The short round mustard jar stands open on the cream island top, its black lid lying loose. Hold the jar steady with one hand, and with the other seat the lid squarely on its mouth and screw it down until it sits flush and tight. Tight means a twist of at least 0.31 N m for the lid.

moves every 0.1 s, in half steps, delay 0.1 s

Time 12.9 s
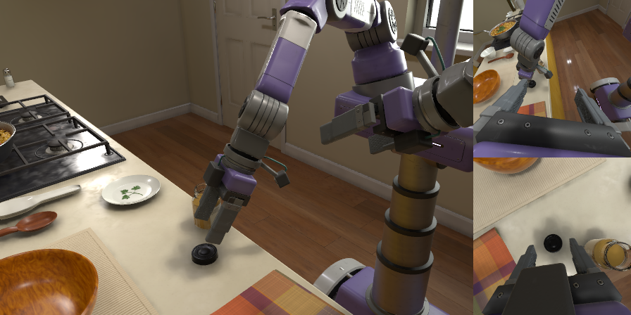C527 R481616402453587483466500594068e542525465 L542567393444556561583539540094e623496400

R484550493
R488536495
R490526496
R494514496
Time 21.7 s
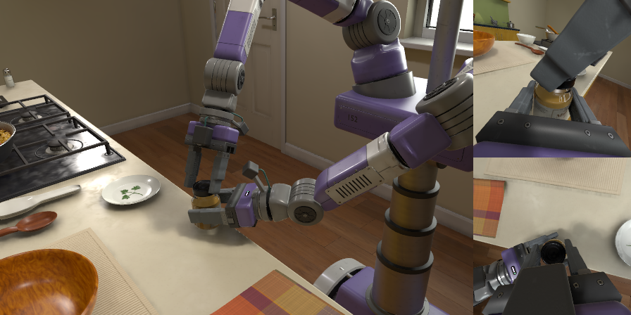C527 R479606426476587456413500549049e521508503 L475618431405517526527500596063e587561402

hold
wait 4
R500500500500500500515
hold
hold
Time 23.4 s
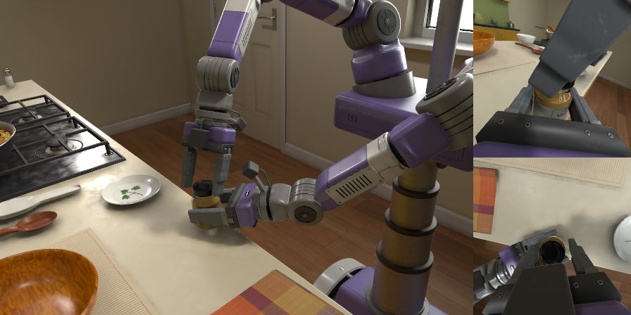C527 R479607427484594471413500549064e520514499 L475619431405517526527500596063e587561402

R504506504531500483500
R502506506531500483500
R502504506529498485500
R502502504522464491500
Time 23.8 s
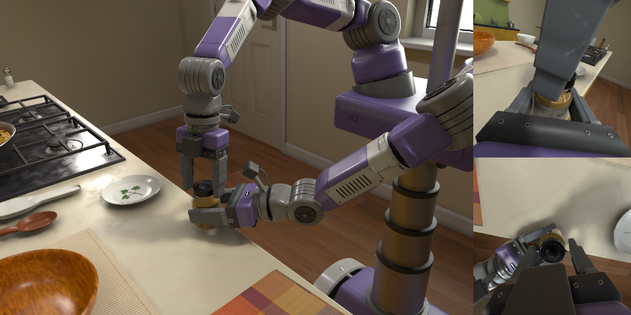C527 R480608428497600494413500549064e521524489 L475619431405517526527500596063e587561402

R502500502510420496500
R500500502502396500500
R500500502500390500500
R500500500500390500500
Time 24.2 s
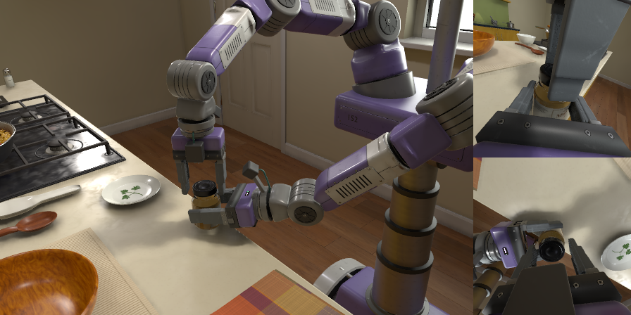C527 R480608429500600500400500492064e520528488 L475619431405517526527500596063e587561402

R500502500500390500500
R500502500500390500500
R500500500500390500500
R500500500500390500500e490514510
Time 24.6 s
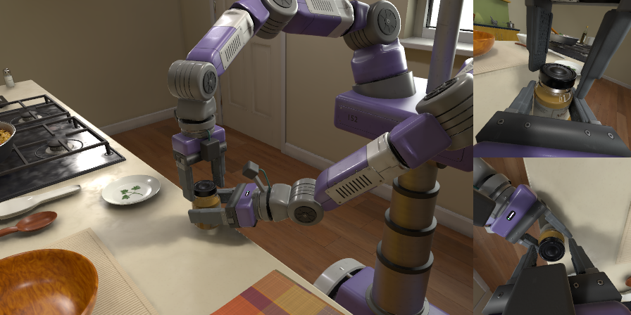C527 R480608429500600500438500421064e519530489 L475619431405517526527500596063e587561402

R500500500500392500500
R500500500500426500500
R500500500500470500500
hold
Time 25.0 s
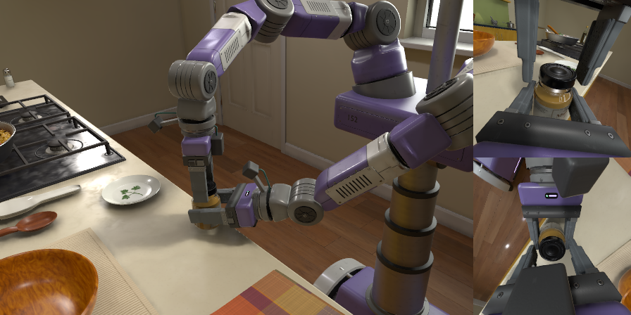C527 R480608429500600500495500400064e518531491 L475619431405517526527500596063e587561402

hold
R500500500500502500460
R502500500500500500460
R502500500500500500460
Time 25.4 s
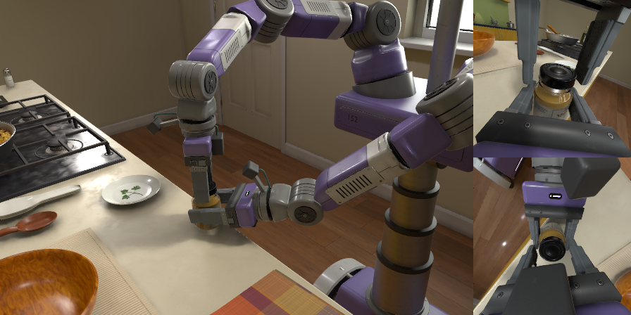C527 R480609429500600500497500400064e518531491 L475619431405517526527500596063e587561402

hold
R500500500500500500460
R500500500500504500490
R500500500500528500490
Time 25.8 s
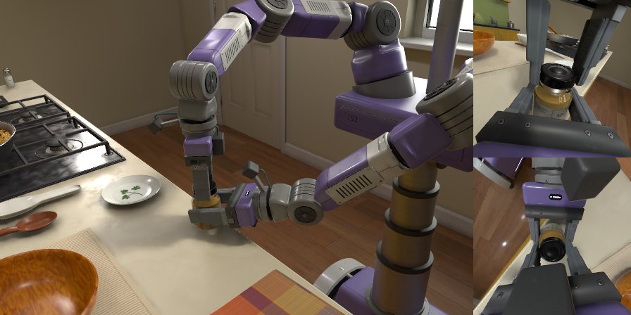C527 R480609429500600500497500400050e518531491 L475619431405517526527500596063e587561402

R500500500500556500490
R500500500500582500500
R500500500500600500500
R500500500500608500500
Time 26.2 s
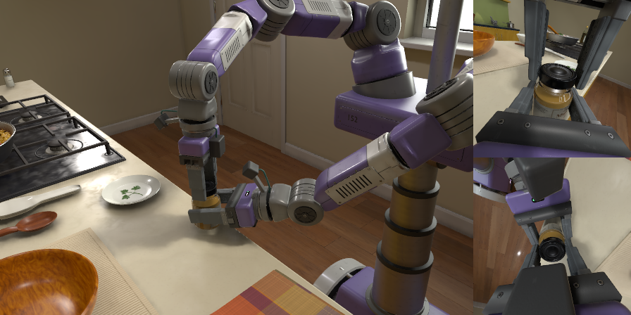C527 R480609429500600500452500412050e519530490 L475619431405517526527500596063e587561402

R500500500500610500500
R500500500500610500500
R500500500500610500500
R500500500500610502500e504492498
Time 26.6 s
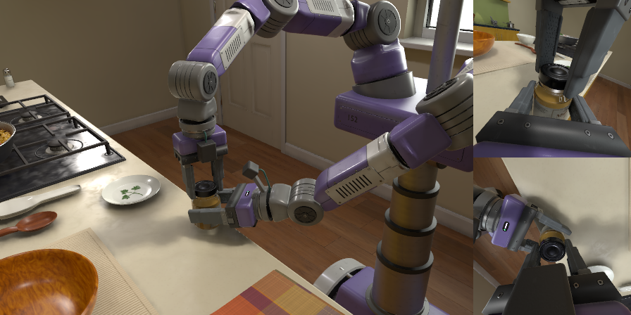C527 R480609429501600500403501475050e520528488 L475619431405517526527500596063e587561402

R500500500500610502500
R500500500500610500500
R500500500500610500500
R500500500500610500500
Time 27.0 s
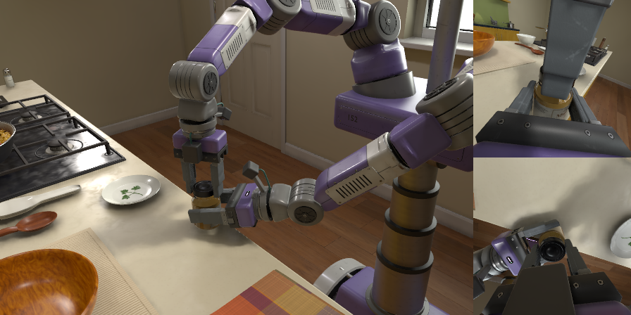C527 R480609429500600500415500553050e521526487 L475619431405517526527500596063e587561402

R500500500500610500500
R500500500500610500500
R500500500500610500500
R500500500500610500500
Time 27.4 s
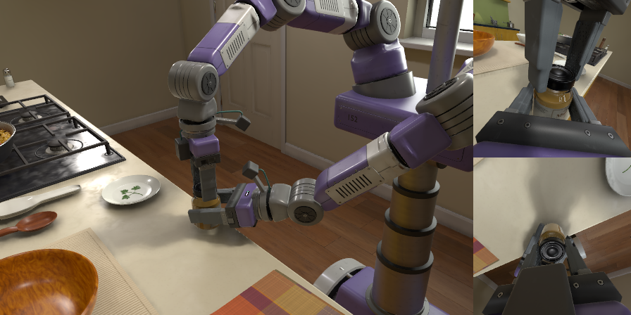C527 R480609429500600500471500596050e523525485 L475619431405517526527500596063e587561402

R500500500500610502500
R502500500500612500500
R502500500500610500500
R500500500500606500500e508498492
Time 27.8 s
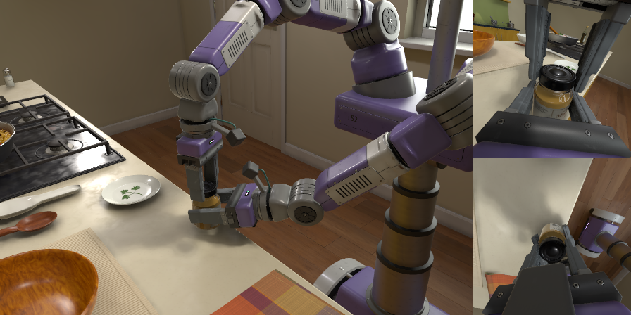C527 R480609429500600499560501580050e526523481 L475619431405517526527500596063e587561402

R500500500500598500500
R500500500500586500500
R500500500500574500500
R500500500500562500500
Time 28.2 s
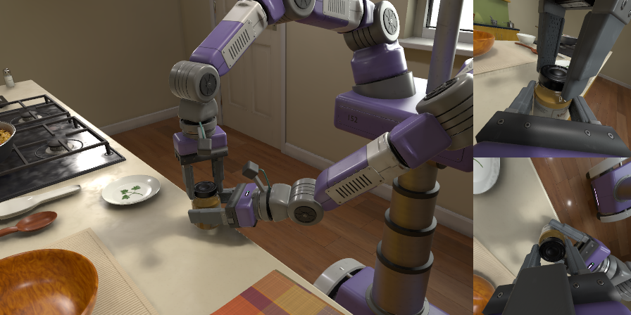C527 R480609429500600500597500525050e528522480 L475619431405517527527500596063e587561402

R500500500500548500500
R502500498500528500500
R502500498
hold
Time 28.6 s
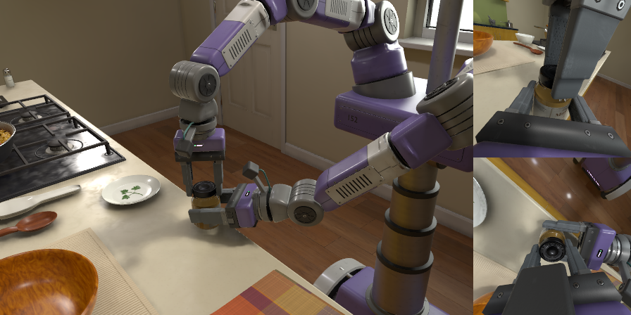C527 R480609429499600500600501498050e529522479 L475618431405517528528500596062e587561401

hold
R502500498500504500525 L498500498500496500532
hold
hold
R500500500 L496500500
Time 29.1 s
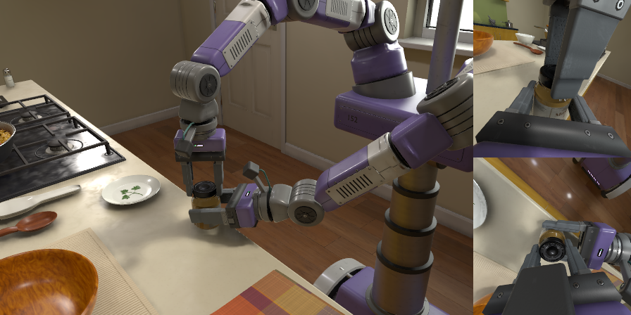C527 R481609429499600500600501497061e529522478 L475618431405517527528500596069e587561401

hold
hold
R500486502 L512498496
R502462502 L530494491
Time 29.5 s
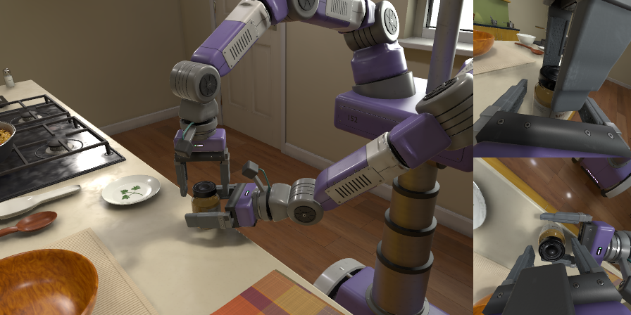C527 R480609429499600500600501496075e529521479 L475618431405517526527500596094e587560401

R503442514 L549488484
R503436532 L565484481500502500500
R502444550 L569478481500504500500
R500458560 L565472483500508500500
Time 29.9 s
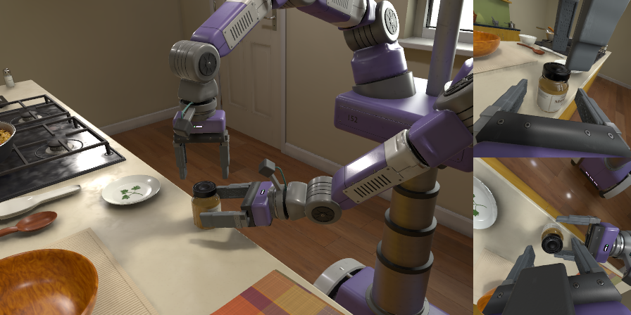C527 R481599432499600500600501496075e530513482 L484616428405517526527500596094e593556395

R501472562 L556468488500510500500
R500478556 L548468490500510500500
R500482544 L538470492500510500500
R499484536 L530476493500508500500
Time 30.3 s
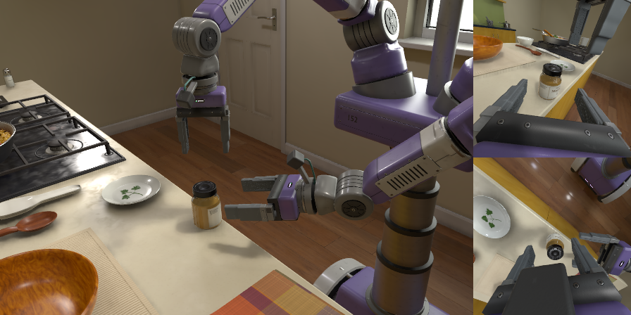C527 R481592445499600500600501496075e532502491 L497610425407517532532500595094e603548389

R501490524 L520484495500506500500
hold
R500500502
hold
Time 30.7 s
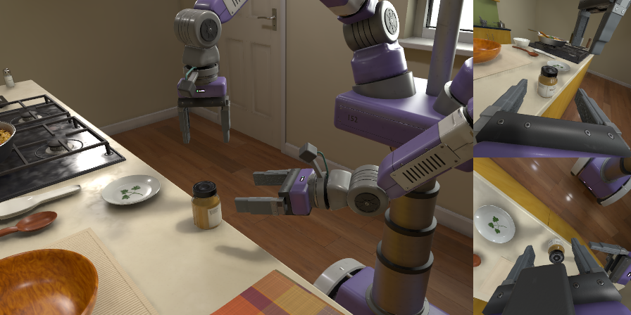C527 R481589450499600500600501496075e532499495 L501606424408517536536500593094e606543387

hold
hold
hold
L500500500
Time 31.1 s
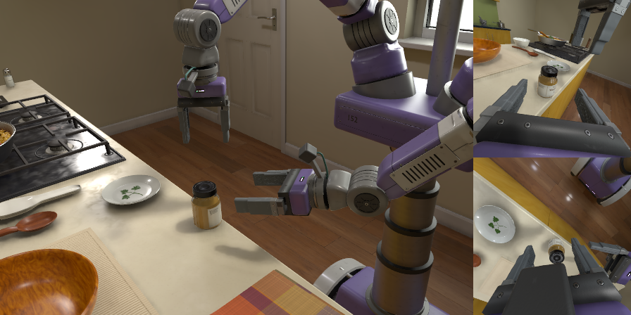C527 R481589450499600500600501496075e532499495 L501606424408517536536500593094e606544387

hold
hold
hold
hold
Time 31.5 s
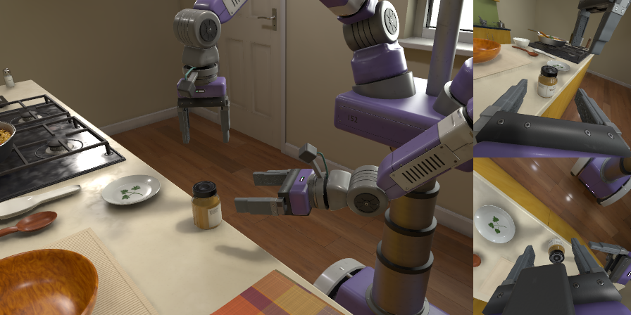C527 R481589450499600500600501496075e532499495 L501606424408517536536500593094e606544387

hold
hold
hold
hold
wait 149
done
